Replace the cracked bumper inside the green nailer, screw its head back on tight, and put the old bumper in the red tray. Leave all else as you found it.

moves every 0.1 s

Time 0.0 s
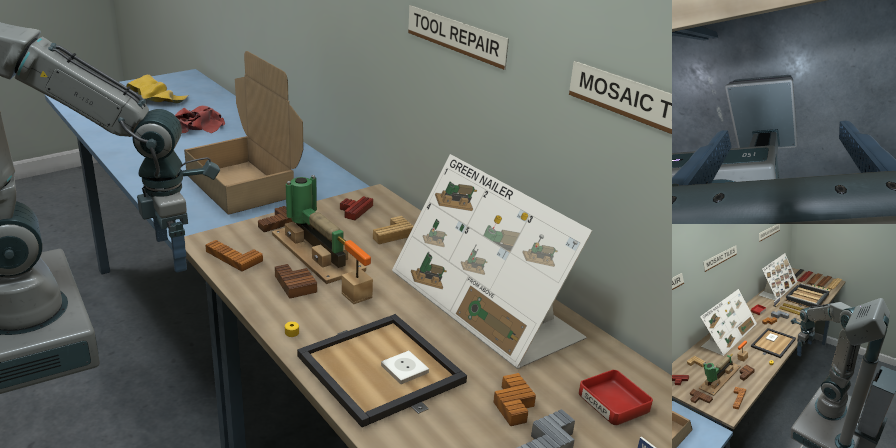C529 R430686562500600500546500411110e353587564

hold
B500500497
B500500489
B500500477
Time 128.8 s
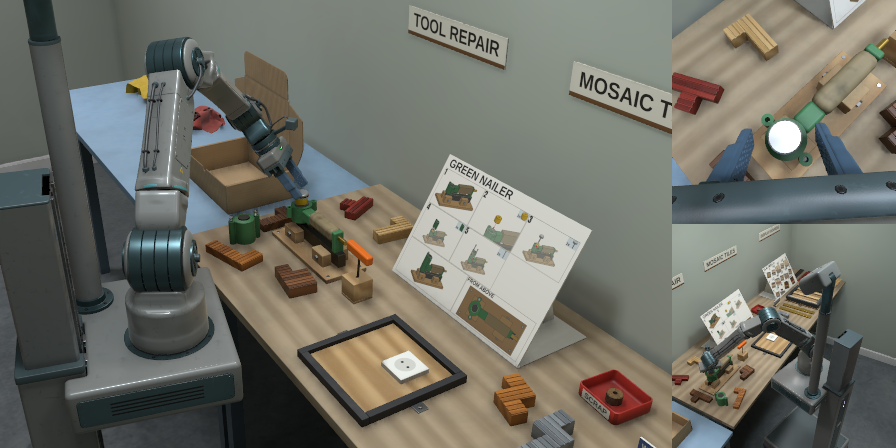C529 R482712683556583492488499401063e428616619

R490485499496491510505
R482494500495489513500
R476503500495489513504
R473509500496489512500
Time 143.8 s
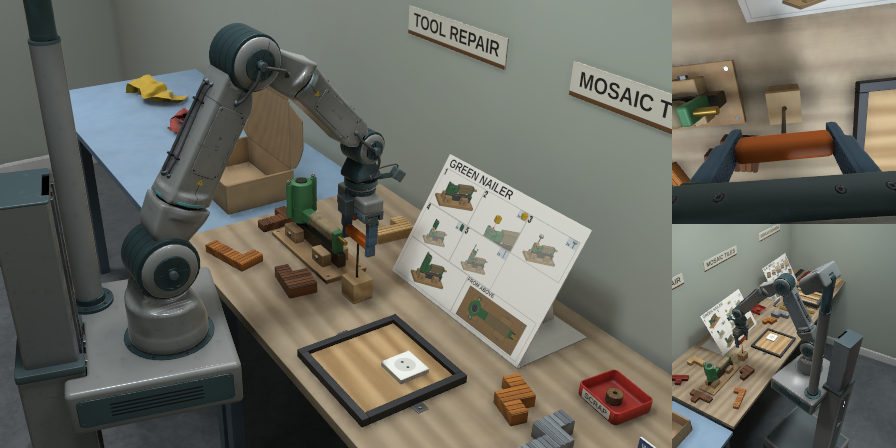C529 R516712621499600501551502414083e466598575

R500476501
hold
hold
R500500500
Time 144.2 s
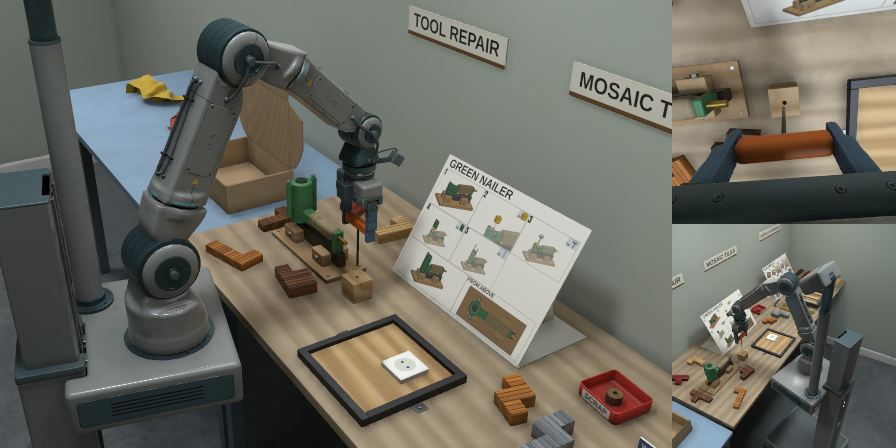C529 R516706621500600500551500414083e463596574

R498498502
R491490513499496500500
R483481526499490500500
R477476535499487500500
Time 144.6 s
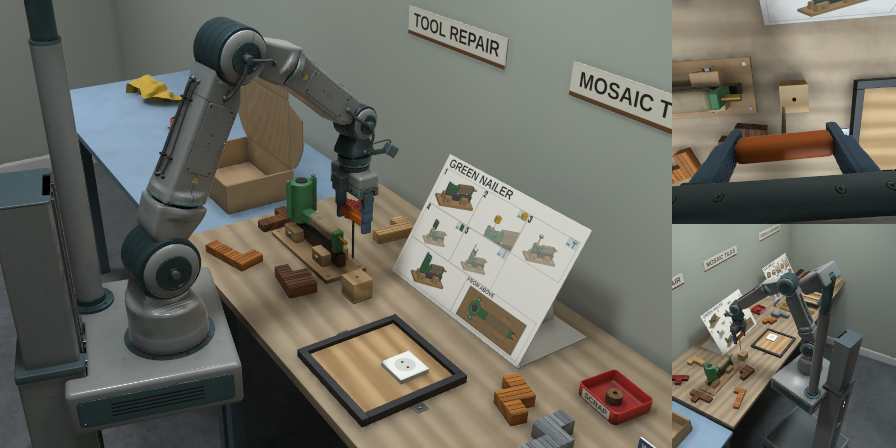C529 R512702626500600499557500418083e461595575

R474475538500487500500
R474477540500486500500
R473479541500486500500
R472481542500486500500
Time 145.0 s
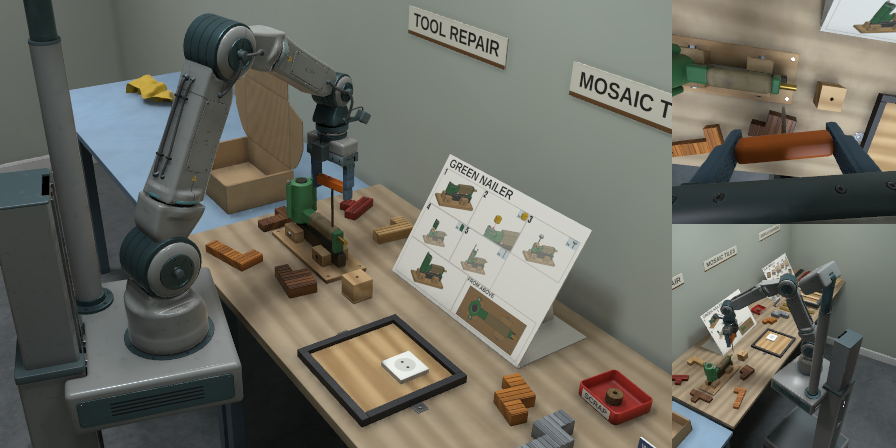C529 R500692643500600499573499432083e457595578

R472482542500486501500
R472482542501486501500
R472482542501486500500
R472483541500486500500
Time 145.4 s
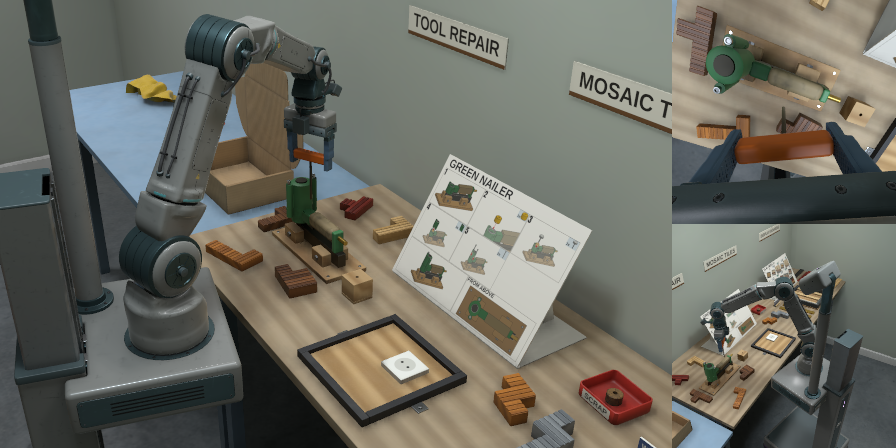C529 R487684661500600499586499449083e456597585

R472485541500487500500
R475488539500488500500
R478491533500486500500
R487495519501471500500
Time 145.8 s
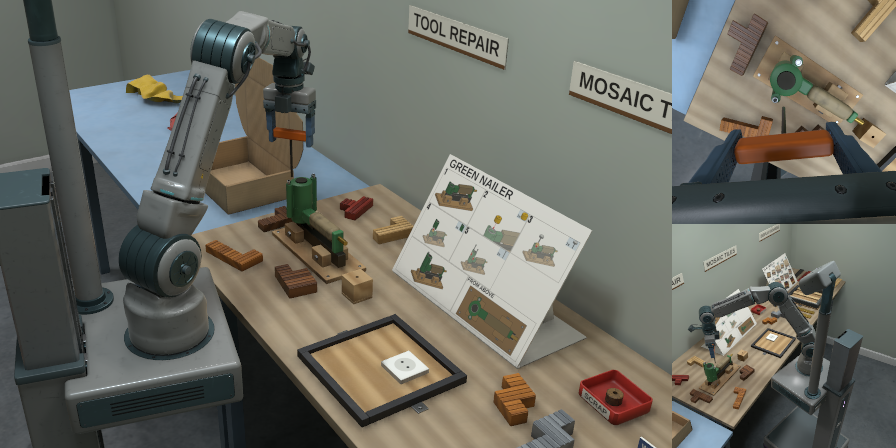C529 R476679678500600498595499467083e456602595

R495498506501454501500
R500500499500446501500
R501500499500445500500e514503496
R500500500500445500500
